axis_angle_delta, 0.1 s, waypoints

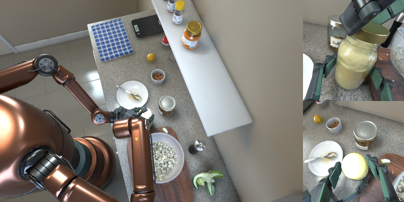R 441 -417 171, 57 -2 -82, -3 -100 0, 71. L 442 -415 59, 48 -77 -41, -85 -53 0, 86. Camera 177 -589 1156, 32 17 -93, 47 -88 1

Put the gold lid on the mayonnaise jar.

right position: 0.0 0.0 -0.6; rotation: 0.68 0.31 -0.67 0.5; gripper: 6.1
left position: 0.0 0.0 0.0; rotation: 0.37 0.40 -0.84 0.6; gripper: 7.7
